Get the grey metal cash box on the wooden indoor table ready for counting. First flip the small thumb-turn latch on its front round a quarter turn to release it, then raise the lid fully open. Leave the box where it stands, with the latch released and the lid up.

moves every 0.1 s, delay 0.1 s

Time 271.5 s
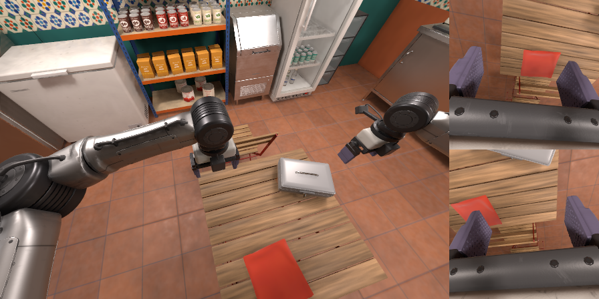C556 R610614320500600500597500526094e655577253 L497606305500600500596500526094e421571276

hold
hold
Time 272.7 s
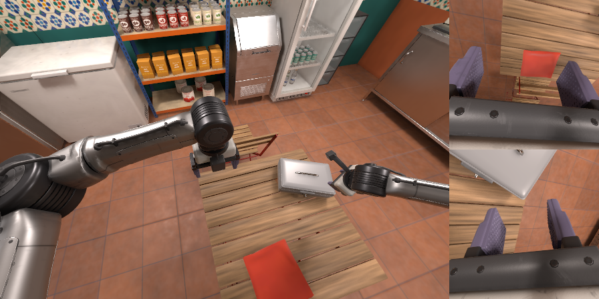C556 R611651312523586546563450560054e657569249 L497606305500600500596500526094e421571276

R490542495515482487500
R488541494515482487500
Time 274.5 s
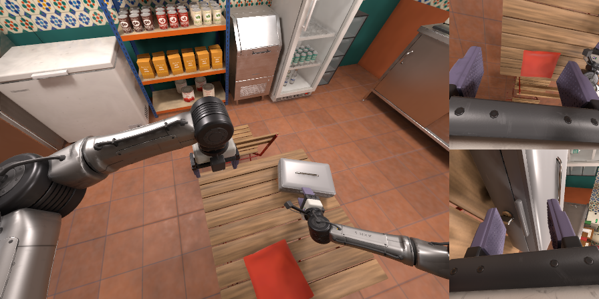C556 R595686315513547587507412547054e647616243 L497606305500600500596500526094e422571276

R499501513
R501501508
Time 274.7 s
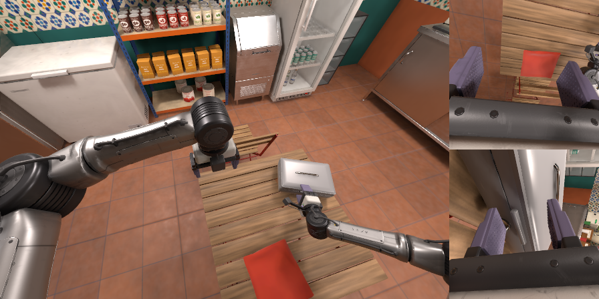C556 R594686318513547587507412547054e646617244 L497606305500600500596500526094e421571276

R504500504
R506500501
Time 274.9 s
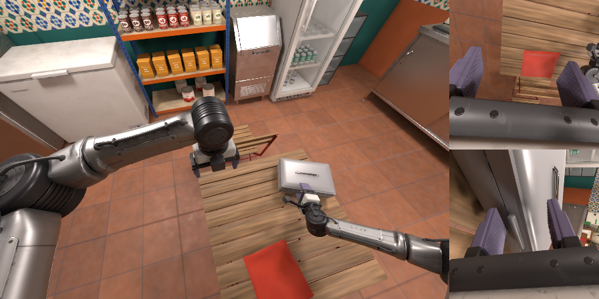C556 R595686319513547587507412547054e647617245 L497606305500600500596500526094e422571276

R508500500
R508501499
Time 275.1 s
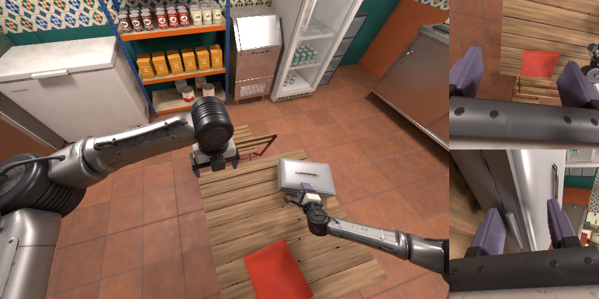C556 R597686319512547587507412547054e647616244 L497606305500600500596500526094e421571276

R508502499
R508504499
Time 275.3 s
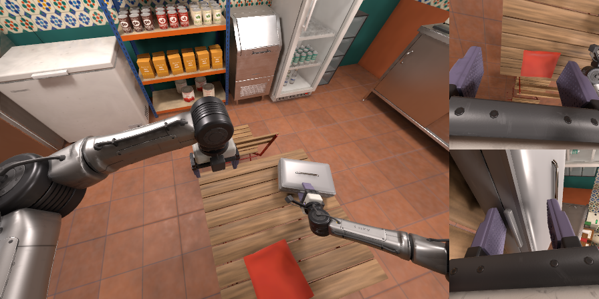C556 R598686319512547587508412547053e648615244 L497606305500600500596500526094e422571276

R508505499
R505505499
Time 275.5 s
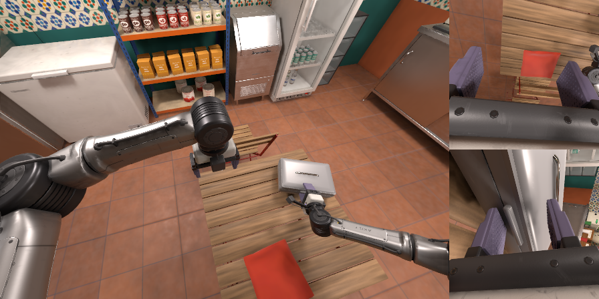C556 R599687319512547587507412547054e648615244 L497606305500600500596500526094e421571276

R503503499
hold
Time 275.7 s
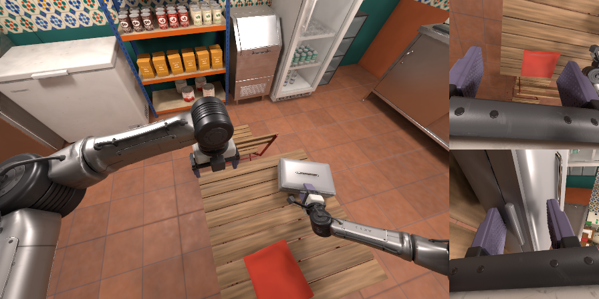C556 R599687319512547587507412547053e648615244 L497606305500600500596500526094e422571276

R503502500500500499500
R503499500
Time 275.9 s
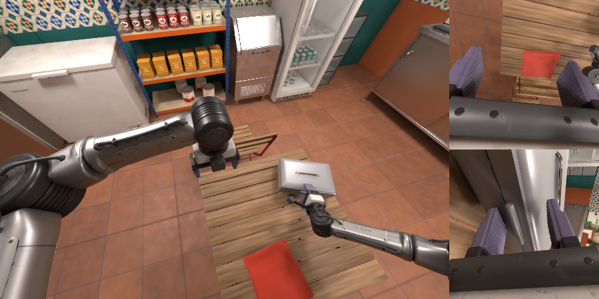C556 R599687319512547587507412546053e648615244 L497606305500600500596500526094e422571276

R503497500
R503495500
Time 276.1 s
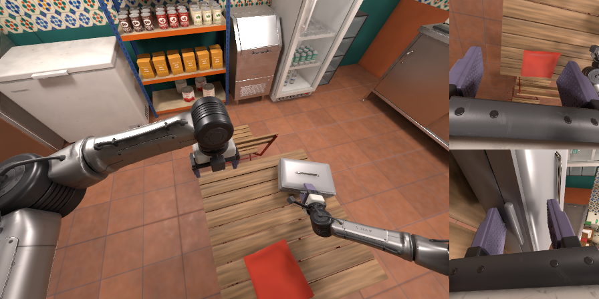C556 R600687319513547587507412547054e648614244 L497606305500600500596500526094e421571276

R501495501
hold
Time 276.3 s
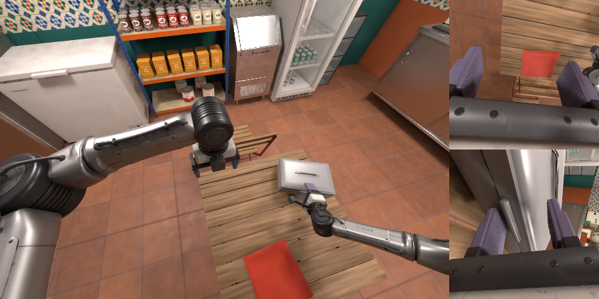C556 R600686319513547587507412547054e649613244 L497606305500600500596500526094e421571276

hold
R500500500
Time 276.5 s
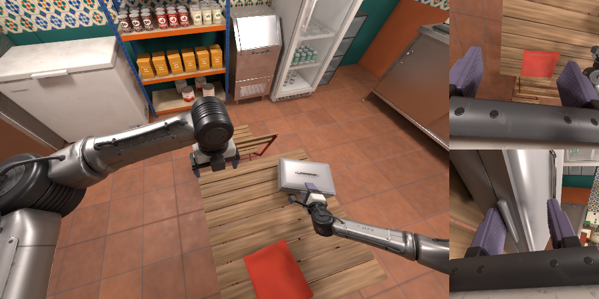C556 R600686319513547587507412547054e649613244 L497606305500600500596500526094e421571276

hold
hold
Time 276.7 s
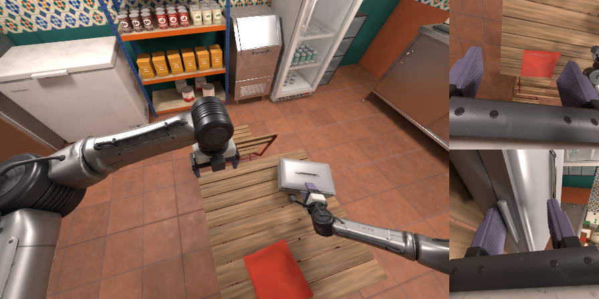C556 R600686319513547587507412547054e649613244 L497606305500600500596500526094e421571276

R500497500
R500494501
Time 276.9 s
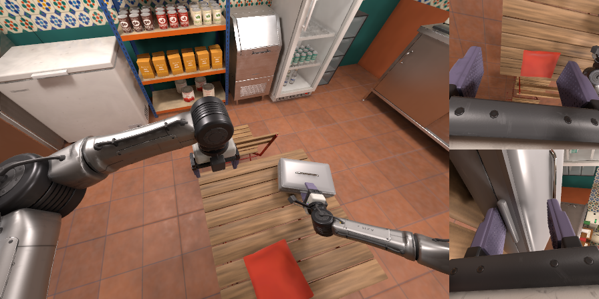C556 R600685319513547587507412547054e649613244 L497606305500600500596500526094e421571276

R500492502497499501500
R500489503494499501500
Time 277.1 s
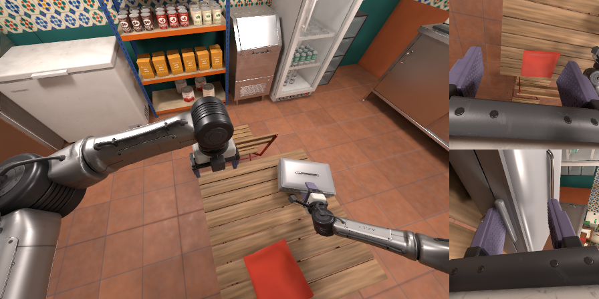C556 R600684319512549586507413548055e649611245 L497606305500600500596500526094e421571276

R501483505491500501500
R502479507488500501500
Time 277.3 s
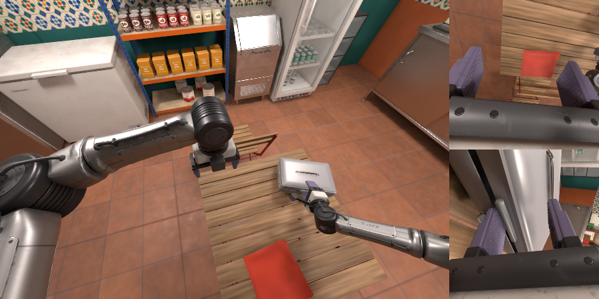C556 R600681320511555583508416554055e651607246 L497606305500600500596500526094e422571276

R502476510486500502500
R502475512485500502495
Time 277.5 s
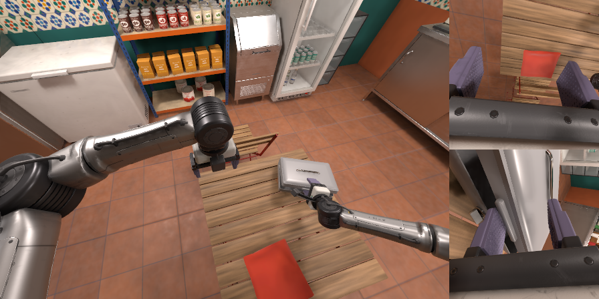C556 R601676321511563577509423563055e652601249 L497606305500600500596500526094e422571276

R502474513485500502500
R502475515484500502491
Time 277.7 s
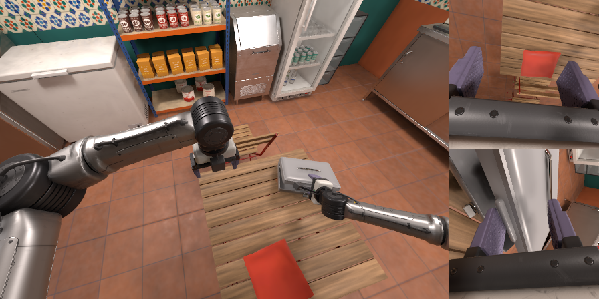C556 R601671323510572569510431571055e653595251 L497606305500600500596500526094e421571276

R503477516484500502500
R503478517484499502487
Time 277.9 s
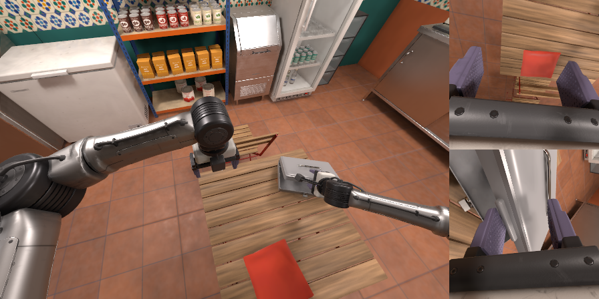C556 R601666326509580559512440579049e653592252 L497606305500600500596500526094e421571276

R503479519484499502500
R503480521484500502496
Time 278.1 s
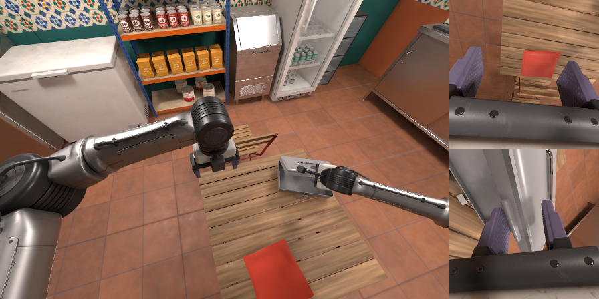C556 R602661330507587549512450586042e653591254 L497606305500600500596500526094e421571276

R502482521484500502500
R502484522484500503500
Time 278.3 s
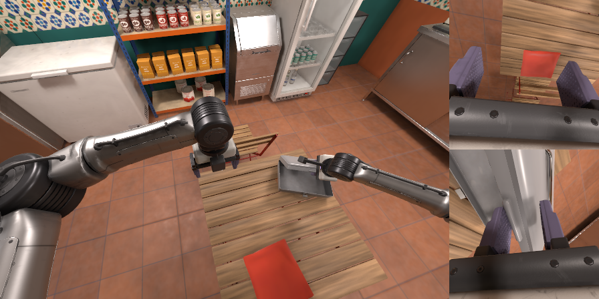C556 R603657334506592538513461591038e651592257 L497606305500600500596500526094e421571276

R503486524484500503500
R503487526483500502500
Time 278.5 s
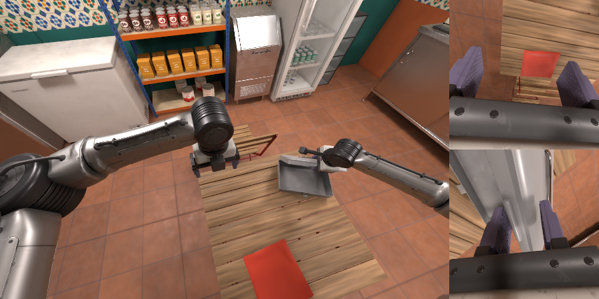C556 R603654339504596527514473595038e648595261 L497606305500600500596500526094e421571276

R503489527482499502500
R503491526482499503500
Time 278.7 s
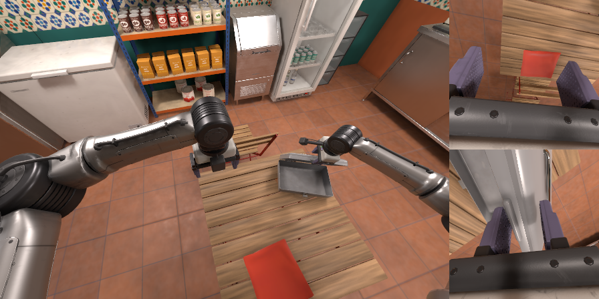C556 R604652345502599514514486598038e643600267 L497606305500600500596500526094e421571276

R503494524484500503500
R503496522485500502500
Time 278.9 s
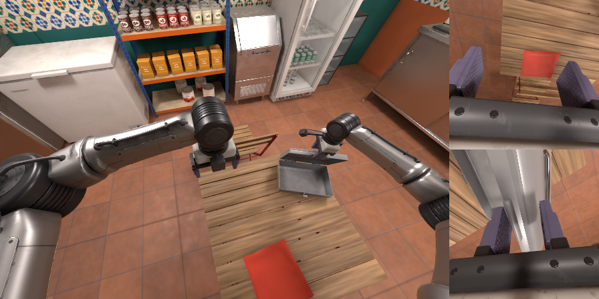C556 R605650350499600501514499599038e638602274 L497606305500600500596500526094e421571276

R502498520486500501500
R501498518488500501500
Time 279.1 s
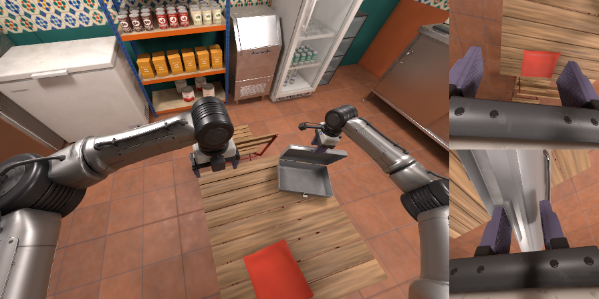C556 R605649354498600490513510599038e631604281 L497606305500600500596500526094e421571276

R502499515490500501500
R502500513491500501500
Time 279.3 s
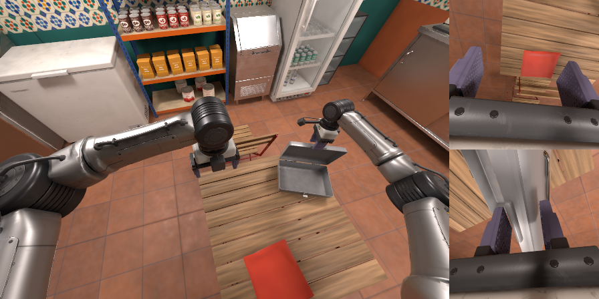C556 R606649357497598483513518598038e626604286 L497606305500600500596500526094e422571276

R502502513493500500500
R501503513496500500500
